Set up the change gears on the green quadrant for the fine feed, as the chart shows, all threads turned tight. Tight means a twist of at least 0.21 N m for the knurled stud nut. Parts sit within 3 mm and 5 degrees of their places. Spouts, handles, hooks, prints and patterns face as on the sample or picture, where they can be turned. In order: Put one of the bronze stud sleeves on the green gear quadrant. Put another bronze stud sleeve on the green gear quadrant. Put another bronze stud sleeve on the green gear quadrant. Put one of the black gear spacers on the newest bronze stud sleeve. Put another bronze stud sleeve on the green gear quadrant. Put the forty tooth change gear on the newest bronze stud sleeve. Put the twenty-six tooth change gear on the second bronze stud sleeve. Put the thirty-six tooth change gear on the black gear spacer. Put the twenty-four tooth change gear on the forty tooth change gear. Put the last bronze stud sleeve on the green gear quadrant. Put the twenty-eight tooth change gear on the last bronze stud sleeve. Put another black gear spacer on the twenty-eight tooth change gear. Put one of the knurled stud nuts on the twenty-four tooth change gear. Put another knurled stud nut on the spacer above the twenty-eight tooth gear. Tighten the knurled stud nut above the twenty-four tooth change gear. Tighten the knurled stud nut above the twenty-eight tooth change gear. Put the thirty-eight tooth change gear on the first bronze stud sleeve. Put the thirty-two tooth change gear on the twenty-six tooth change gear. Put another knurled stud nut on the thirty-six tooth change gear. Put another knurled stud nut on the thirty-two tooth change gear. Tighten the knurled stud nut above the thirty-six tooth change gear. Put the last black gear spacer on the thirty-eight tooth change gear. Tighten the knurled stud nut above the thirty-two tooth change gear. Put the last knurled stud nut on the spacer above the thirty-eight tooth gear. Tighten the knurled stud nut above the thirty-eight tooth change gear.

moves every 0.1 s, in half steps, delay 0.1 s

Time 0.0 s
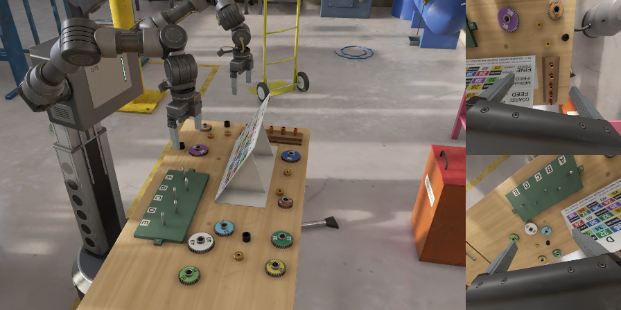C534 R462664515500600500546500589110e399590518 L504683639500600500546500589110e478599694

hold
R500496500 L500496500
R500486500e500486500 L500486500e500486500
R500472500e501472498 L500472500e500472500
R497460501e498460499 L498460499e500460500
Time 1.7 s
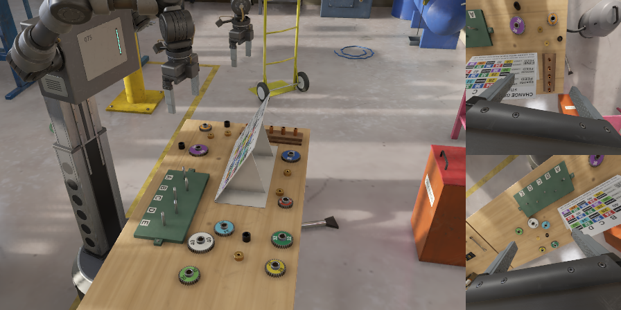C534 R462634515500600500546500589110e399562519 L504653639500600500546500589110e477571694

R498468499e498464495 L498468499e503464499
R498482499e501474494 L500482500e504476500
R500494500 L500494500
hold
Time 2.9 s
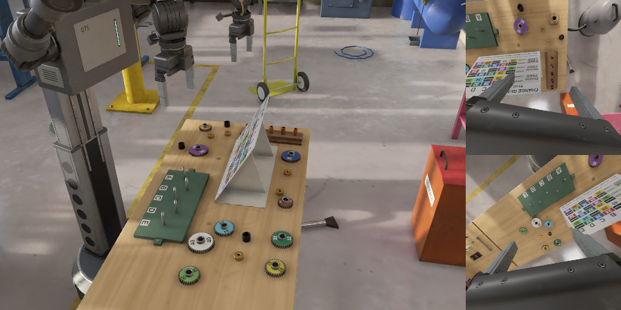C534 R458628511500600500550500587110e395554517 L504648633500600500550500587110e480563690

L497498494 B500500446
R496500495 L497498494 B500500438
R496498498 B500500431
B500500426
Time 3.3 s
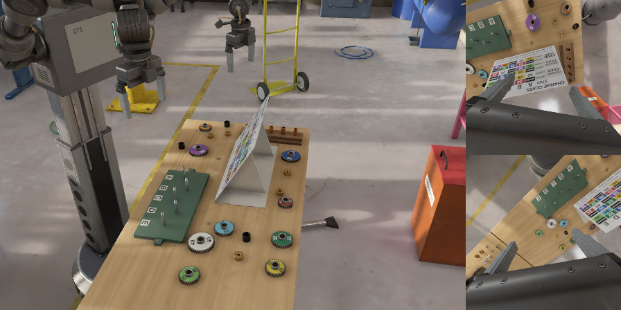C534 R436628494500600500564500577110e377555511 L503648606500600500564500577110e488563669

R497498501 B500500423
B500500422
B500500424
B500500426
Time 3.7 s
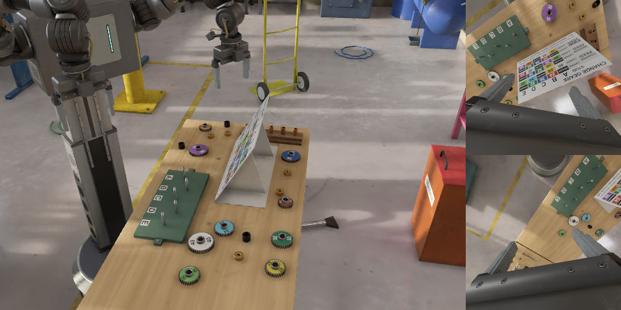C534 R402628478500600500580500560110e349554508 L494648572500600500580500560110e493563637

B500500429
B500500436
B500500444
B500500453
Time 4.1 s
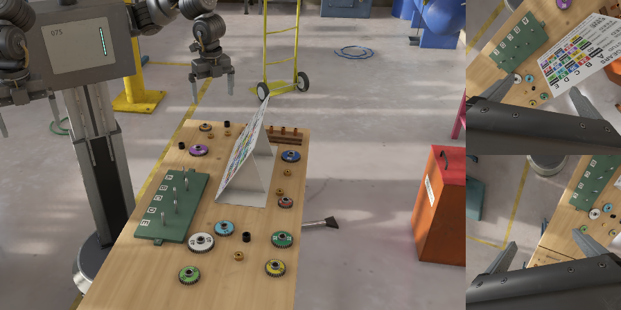C534 R370628471500600500591500542110e324554511 L479647544500600500591500543110e492563607

B500500464
R504500502 L503500504 B500500476
B500500488
R508498502 L504500505 B503500497
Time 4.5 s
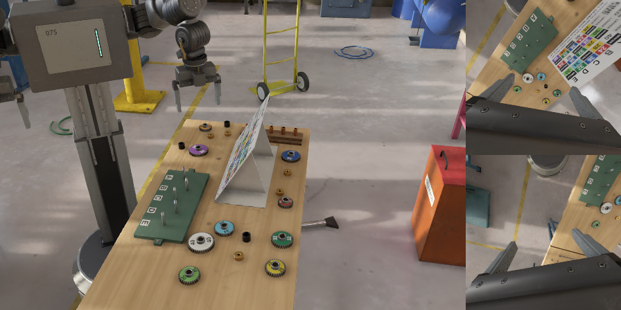C534 R355628470500600500594500533110e311554515 L470647532500600500594500533110e488563591

B511500500
B522500501
B532500500
B541500500
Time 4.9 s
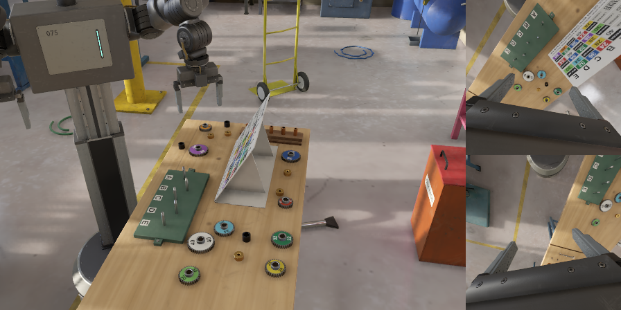C534 R358627466500600499594500533110e312554511 L472647528500600499594500533110e490563586

R500508487 B549500500
B555500500
B559500499
R501498503 B562500499
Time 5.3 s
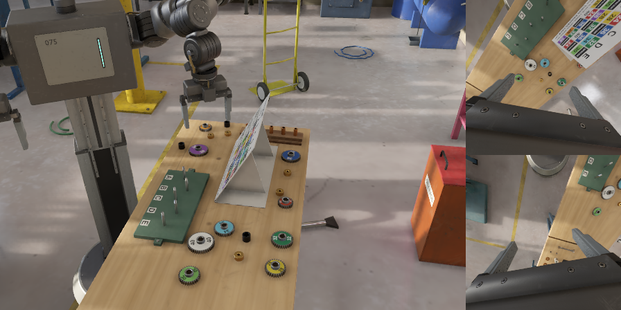C534 R365628443500600500594500533110e319555492 L480647506500600500594500533110e497563567

B561500499
B560500500
B556500500
B551500500
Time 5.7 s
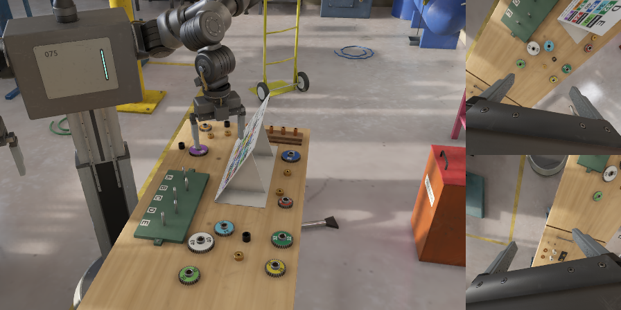C534 R373628418500600500594500533110e327555467 L488648481500600500594500533110e505563542

B543500499
B534500499
B524500500
B513500500
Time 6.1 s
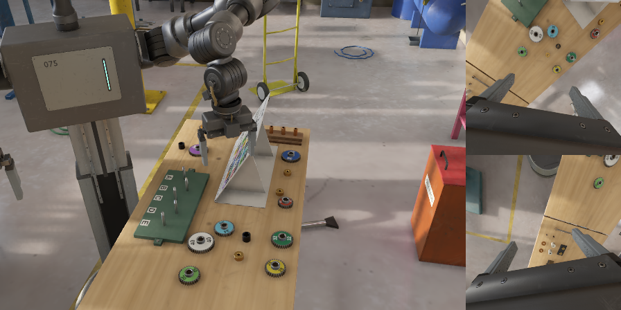C534 R379629401500600500594500533110e334555449 L494648463500600500594500533110e512563523

B504500502
B500500510
B500500522
R503498504 L503500504 B500500535
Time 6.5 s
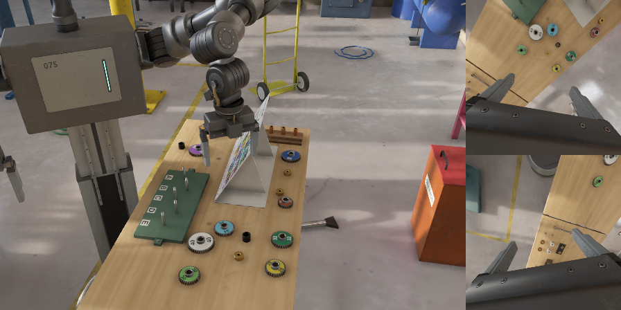C534 R382628400500600500594500535110e336555446 L496647465500600500594500535110e513563521

B500500545
R510502499 L509504500 B500500556
B500500564
L502498505 B500500569
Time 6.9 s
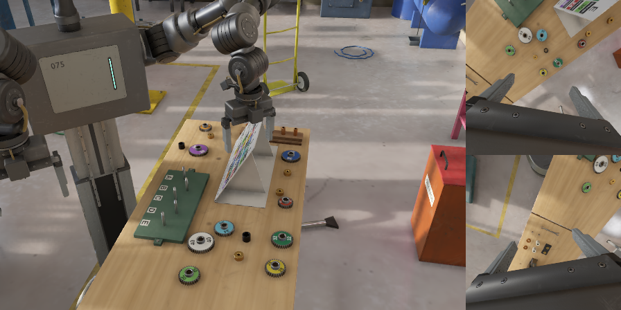C534 R410629403500600500587500550110e357555440 L511648486500600500587500550110e518563547

B500500574
R498498504 B500500576
B500500577
L500500500 B500500576
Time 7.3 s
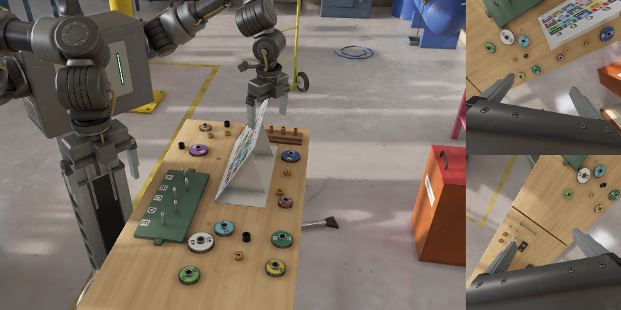C534 R440628414500600500575500566110e378555439 L522647515500600500575500566110e518563571

B500500573
B500500568
B500500562
B500500553
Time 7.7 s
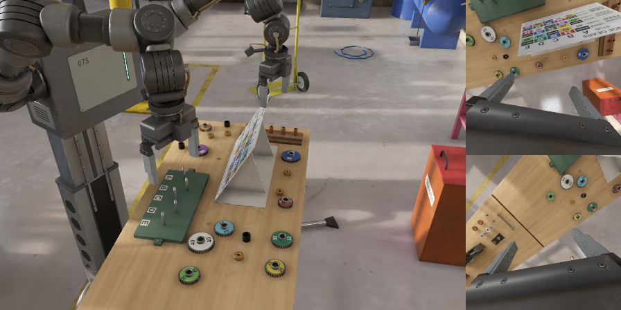C534 R472628433500600500557500582110e409555443 L529648551500600500557500582110e510563608

L497498496 B500500543
R497500496 B500500531
R497500494 B500500520
L498500495 B500500508
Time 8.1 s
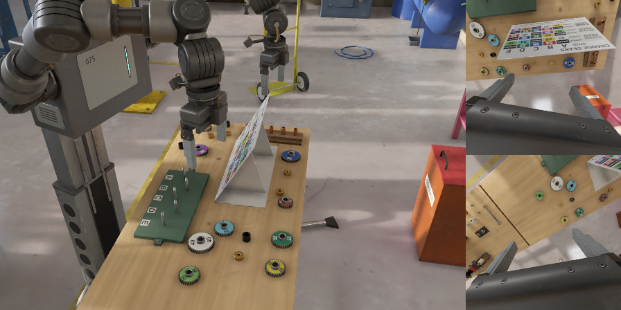C534 R484628443500600500549500587110e419555447 L529648566500600500549500587110e505563620

R496500495
hold
hold
L500500500
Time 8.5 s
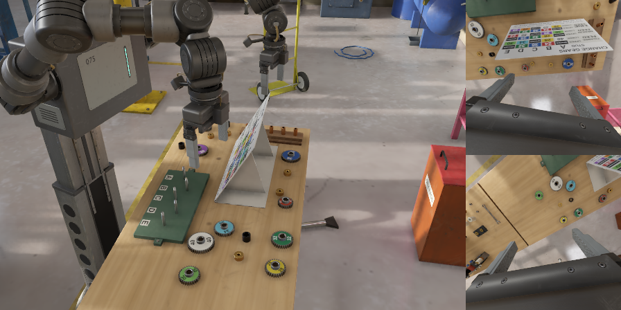C534 R484628442500600500548500588110e421555447 L529647566500600500548500588110e504563621

hold
hold
hold
hold
L507518517500502500460
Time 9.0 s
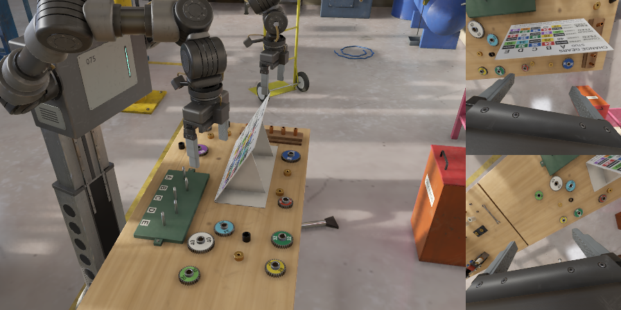C534 R484628443500600500548500588110e420555447 L529648566500600500548500588110e504563621

L518540539500506500460
L526560557500510500460
L533570565500512500460
L534574568500512500460
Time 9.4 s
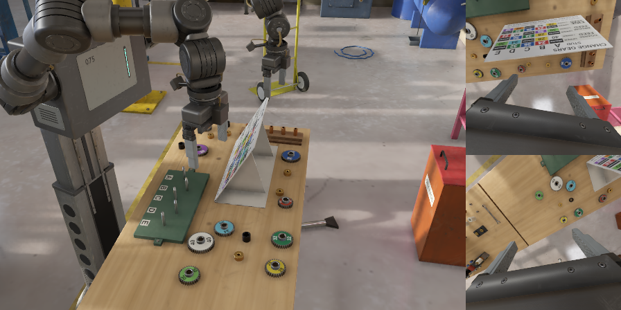C534 R484628442500600500548500588110e420555447 L532655573500600500552500585091e506568626

L532574567500514500460e511556547
L530572566500514500471e509560546
L530572566501516498500e508564545
L532572567501516498500e505564541
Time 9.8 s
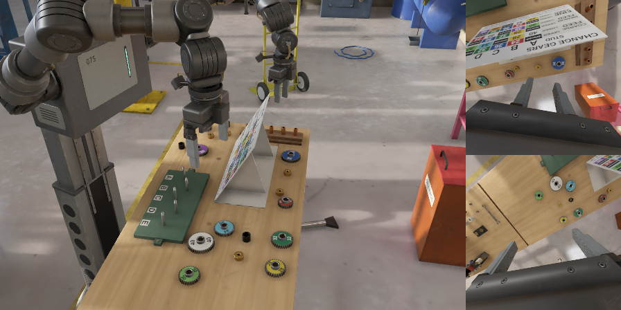C534 R484628443500600500548500588110e420555447 L539671587499600500560500580033e508580636

L533574570500516500500e502568542
L532572567498518499500
L531574569501518498500e498556529
L529570568501516498500e497556526
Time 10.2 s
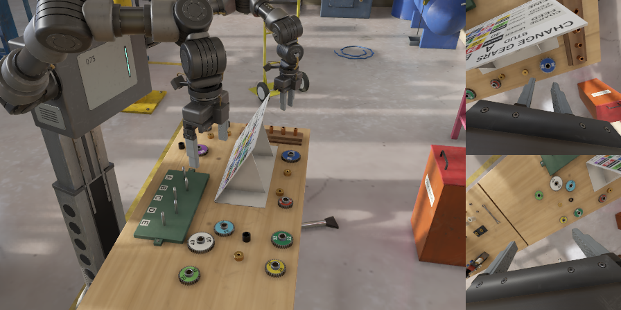C534 R484628443500600500548500588110e420554447 L546687602499600500570501571033e509594644

L529570568500516500500e497556523
L531570569500516500500
L529570568501514498500
L529568565499514497500e497550510
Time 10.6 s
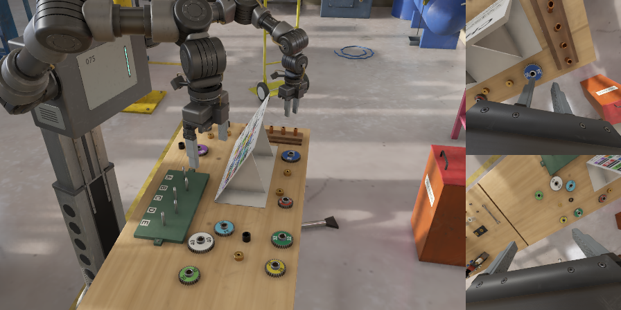C534 R484628443500600500548500588110e420554447 L554705619499600500579500561033e508608648

L526566562498512499500
L523558555500508500500
L519546540501508498500
L513536527
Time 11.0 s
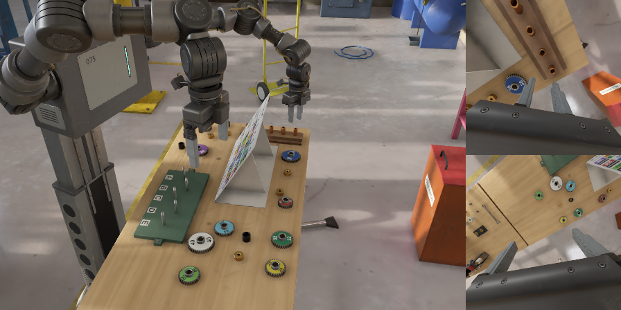C534 R484628443500600500548500588110e420555447 L559719632499600500584501555033e509617647

L507526517501502498500e499528497
L504518509e499522497
L500512504
hold
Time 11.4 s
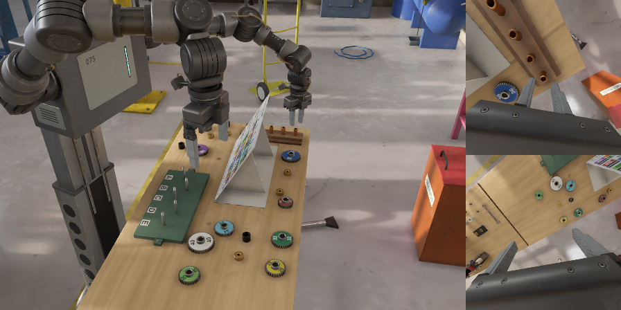C534 R484628443500600500548500588110e420555447 L560724635500600500585500553033e509621647

hold
hold
hold
L501522498
L501544498
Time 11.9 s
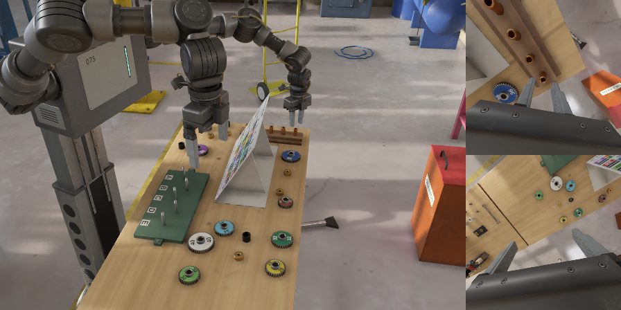C534 R484628443500600500548500588110e420555447 L560724635500600500585500553033e509622646

L501546498
L501536498
L498518499
hold
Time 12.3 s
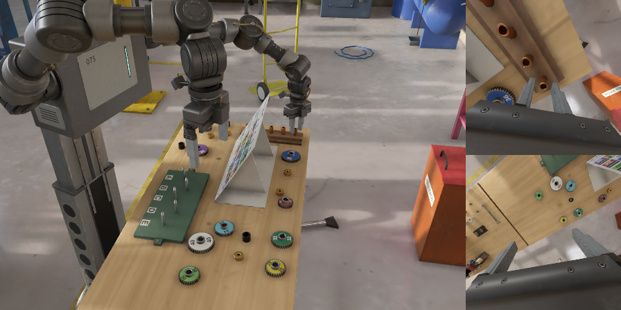C534 R484628443500600500548500588110e420555447 L561733635500600500585500553033e510628642

hold
hold
L500500500500502500467
hold
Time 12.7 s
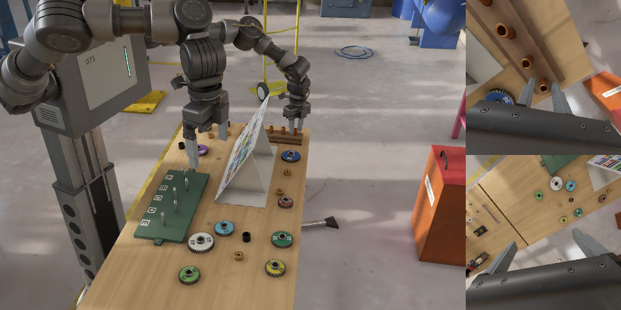C534 R484628443500600500548500588110e420555447 L560734635500600500585500553033e509628642

hold
hold
hold
hold
